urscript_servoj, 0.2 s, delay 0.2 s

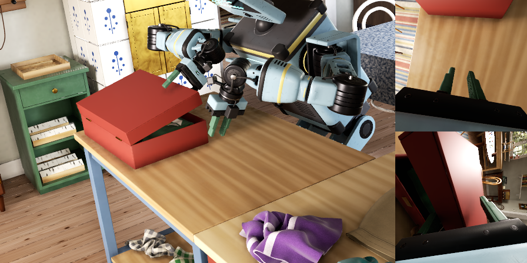R joints 136 28 -91 135 44 -102 12, 504 -79 169, 84 -1 -54, 54 0 84, 81. L joints 124 60 -75 112 96 -79 -41, 532 242 128, 24 -33 -91, -97 0 -26, 29. Torso joints 283. Base. Camera 1334 1637 791, -43 -82 -38, -86 50 -11
servoj([2.3717, 0.4830, -1.5930, 2.3491, 0.7722, -1.7812, 0.2173]) # right
rq_move(67) # right
servoj([2.1573, 1.0523, -1.3013, 1.9469, 1.6745, -1.3845, -0.7168]) # left
rq_move(188) # left
set_torso([0.283])
set_base([0.000, 0.000, 0.0000])

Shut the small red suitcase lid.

servoj([2.3665, 0.4724, -1.6276, 2.3753, 0.7530, -1.7921, 0.2613]) # right
